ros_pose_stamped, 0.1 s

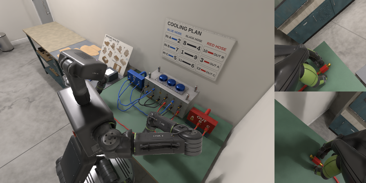R 260 -208 15, 7 -5 -100, -95 -29 -6, 29, tips 15 24 124, 23 68 125, 6 68 124, -10 40 66, -21 39 60. L 159 358 15, 5 8 -100, 100 5 5, 29, tips 15 -24 125, 24 -68 125, 6 -67 124, -10 -41 66, -21 -39 59. Base. Camera -49 -499 922, 43 57 -70, 81 -58 2
right_pose: {position: {x: 0.2605, y: -0.2075, z: 0.0147}, orientation: {x: -0.803, y: 0.595, z: -0.045, w: 0.002}}
right_gripper: {position: 0.0291}
right_thumb: {thumb_x: 0.0149, thumb_y: 0.0240, thumb_z: 0.1245}
right_index: {index_x: 0.0233, index_y: 0.0685, index_z: 0.1248}
right_middle: {middle_x: 0.0065, middle_y: 0.0677, middle_z: 0.1239}
right_ring: {ring_x: -0.0101, ring_y: 0.0405, ring_z: 0.0658}
right_little: {little_x: -0.0210, little_y: 0.0388, little_z: 0.0598}
left_pose: {position: {x: 0.1592, y: 0.3584, z: 0.0150}, orientation: {x: -0.687, y: -0.726, z: -0.045, w: 0.009}}
left_gripper: {position: 0.0285}
left_thumb: {thumb_x: 0.0152, thumb_y: -0.0243, thumb_z: 0.1246}
left_index: {index_x: 0.0239, index_y: -0.0684, index_z: 0.1252}
left_middle: {middle_x: 0.0060, middle_y: -0.0673, middle_z: 0.1242}
left_ring: {ring_x: -0.0100, ring_y: -0.0406, ring_z: 0.0658}
left_little: {little_x: -0.0214, little_y: -0.0392, little_z: 0.0595}
base: {forward: 0.0000, left: 0.0000, turn_left: 0.000}

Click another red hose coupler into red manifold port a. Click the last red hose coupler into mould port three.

right_pose: {position: {x: 0.2613, y: -0.2067, z: 0.0119}, orientation: {x: -0.802, y: 0.595, z: -0.047, w: 0.005}}
right_gripper: {position: 0.0213}
right_thumb: {thumb_x: 0.0149, thumb_y: 0.0290, thumb_z: 0.1245}
right_index: {index_x: 0.0234, index_y: 0.0653, index_z: 0.1258}
right_middle: {middle_x: 0.0057, middle_y: 0.0655, middle_z: 0.1259}
right_ring: {ring_x: -0.0102, ring_y: 0.0405, ring_z: 0.0655}
right_little: {little_x: -0.0210, little_y: 0.0392, little_z: 0.0592}
left_pose: {position: {x: 0.1595, y: 0.3580, z: 0.0123}, orientation: {x: -0.686, y: -0.726, z: -0.047, w: 0.006}}
left_gripper: {position: 0.0193}
left_thumb: {thumb_x: 0.0152, thumb_y: -0.0302, thumb_z: 0.1246}
left_index: {index_x: 0.0238, index_y: -0.0642, index_z: 0.1252}
left_middle: {middle_x: 0.0060, middle_y: -0.0652, middle_z: 0.1251}
left_little: {little_x: -0.0210, little_y: -0.0395, little_z: 0.0593}
